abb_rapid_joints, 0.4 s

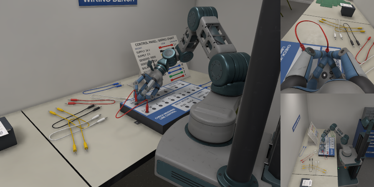R joints 88 -49 48 103 -66 38 49, 437 -134 895, 16 80 -57, 71 -50 -50, 6, tips 0 -15 155, 12 0 155, 0 10 154, -9 0 153. Torso joints 580. Base. Camera -93 601 1317, 53 -75 -41, -82 -58 0
MoveAbsJ [87.7,-48.8,48.3,102.7,-66.5,37.7,49.4], vmax, fine, tool0;
g_MoveTo 6.1;
Set_thumb [0.0,-14.9,155.5];
Set_index [12.3,0.0,154.7];
Set_middle [0.0,10.1,153.9];
Set_ring [-8.9,0.0,153.3];
Set_torso [580.1];
Set_base [0.0,0.0,0.0];

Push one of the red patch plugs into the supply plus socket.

MoveAbsJ [87.7,-48.7,48.6,102.7,-66.3,37.6,49.2], vmax, fine, tool0;
g_MoveTo 0.0;
Set_thumb [0.0,-6.0,151.2];
Set_index [-1.0,0.0,146.6];
Set_middle [0.0,-1.7,147.1];
Set_ring [1.2,0.0,147.4];
